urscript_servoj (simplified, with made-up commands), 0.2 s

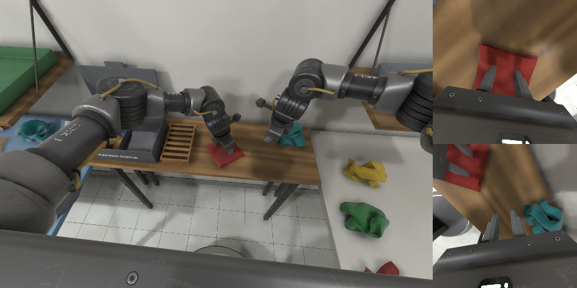R joints 85 23 -99 92 -71 -14 90, 578 -148 118, 20 7 -98, 91 -39 16, 25. L joints 75 5 -104 69 -55 -11 98, 576 4 18, 15 -21 -96, -81 -58 0, 38. Torso joints 794. Base. Head 6 54. Camera 122 7 680, 58 6 -81, 10 -99 0
right: servoj([1.4826, 0.3953, -1.7229, 1.5975, -1.2452, -0.2530, 1.5657])
right: rq_move(198)
left: servoj([1.3117, 0.0813, -1.8212, 1.2023, -0.9595, -0.1850, 1.7081])
left: rq_move(167)
set_torso([0.794])
set_base([0.000, 0.000, 0.0000])
set_head([0.1004, 0.9512])

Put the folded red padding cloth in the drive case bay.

right: servoj([1.4825, 0.3952, -1.7230, 1.5966, -1.2450, -0.2527, 1.5649])
left: servoj([1.3328, 0.0851, -1.8724, 1.2292, -0.9228, -0.1347, 1.6253])
